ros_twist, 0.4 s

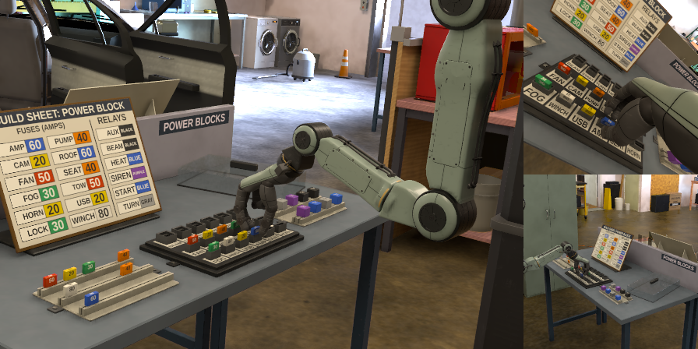R 523 -1 51, 0 0 -100, 100 1 0, 24, tips 19 34 148, 31 78 150, 8 77 150, -13 49 77. Base. Camera -454 1342 613, 57 -78 -25, -80 -60 8

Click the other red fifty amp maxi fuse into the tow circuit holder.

twist: {linear: {x: 0.020, y: 0.088, z: 0.076}, angular: {x: 0.00, y: 0.00, z: 0.00}}
gripper: {position: 0.024}
thumb: {thumb_x: 0.000, thumb_y: 0.000, thumb_z: 0.000}
index: {index_x: 0.000, index_y: 0.000, index_z: 0.000}
middle: {middle_x: 0.000, middle_y: 0.000, middle_z: 0.000}
ring: {ring_x: 0.000, ring_y: -0.004, ring_z: 0.004}
cmd_vel: {linear: {x: 0.000, y: 0.000}, angular: {z: 0.000}}
